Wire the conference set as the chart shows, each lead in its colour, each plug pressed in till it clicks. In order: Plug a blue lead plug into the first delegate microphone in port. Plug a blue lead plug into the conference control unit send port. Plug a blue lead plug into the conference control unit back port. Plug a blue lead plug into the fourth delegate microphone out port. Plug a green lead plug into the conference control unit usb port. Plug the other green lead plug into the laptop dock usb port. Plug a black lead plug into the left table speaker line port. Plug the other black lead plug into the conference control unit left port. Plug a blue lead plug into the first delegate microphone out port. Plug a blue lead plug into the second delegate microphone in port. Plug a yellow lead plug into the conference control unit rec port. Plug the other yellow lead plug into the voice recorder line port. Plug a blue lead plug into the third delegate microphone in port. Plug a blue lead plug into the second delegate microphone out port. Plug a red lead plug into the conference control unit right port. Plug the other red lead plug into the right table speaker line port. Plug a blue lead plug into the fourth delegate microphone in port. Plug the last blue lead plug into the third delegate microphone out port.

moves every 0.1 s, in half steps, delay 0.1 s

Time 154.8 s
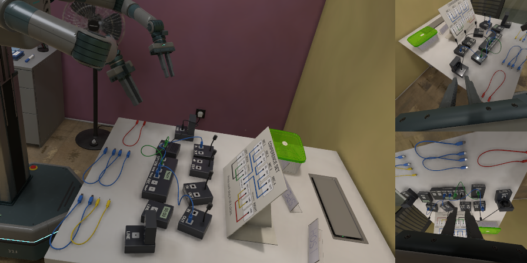C530 R461666576556580479535500594024e429589509 L488667664540578452423500436023e401603757

R497498497500500500506 L495494503500500500507
R496496499 L486490511
R492488504503502500500 L462490528
R487478510506504499500 L436496544504502498500e452482541
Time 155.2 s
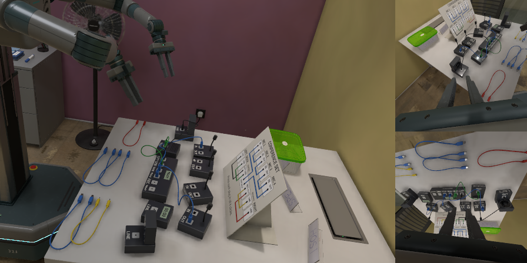C530 R461666576556580479535500594030e429589509 L488666665540578452423500436030e401603757

R486472517519512495500 L423514551517508488500
R491472524532520492500 L422528548533516478500
R498476524544528490500 L434540534547524471500
R507482523550530492500 L448542522554528469500
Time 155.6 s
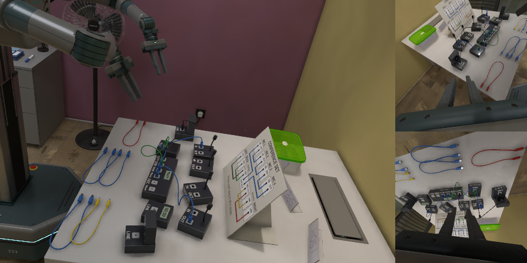C530 R459662579556581483541491591030e428589507 L476668673543579457421510440030e391600765

R509486520552532493500 L463540511556530473500
R510488519548528495500 L472534506552526478500
R506490515537522496500 L483522502538520485500
R502492510523512498500 L490512500523512491500
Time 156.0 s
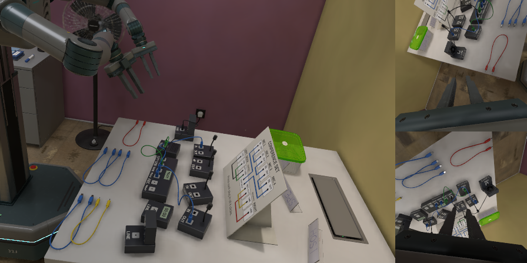C530 R461659583558582497556463574030e424595501 L468675676551582475417541463030e391603764

hold
L496500499504502498500
hold
R498500499
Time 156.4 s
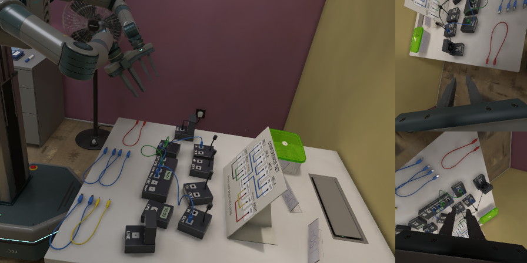C530 R461659584558581502559456567030e422597499 L467677677554582481417548472030e392604763

L498498499
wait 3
R497498497
hold
hold
B500499501
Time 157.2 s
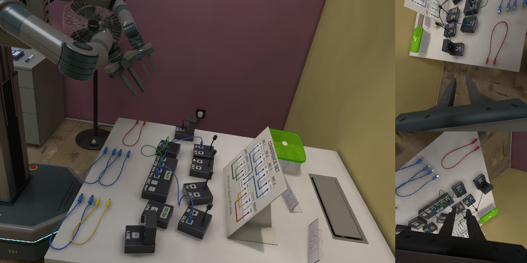C530 R461659584558581502559456567030e422597498 L467677677554582481417548472030e392604763

B498494503
B496487506
B493480509
B492474513
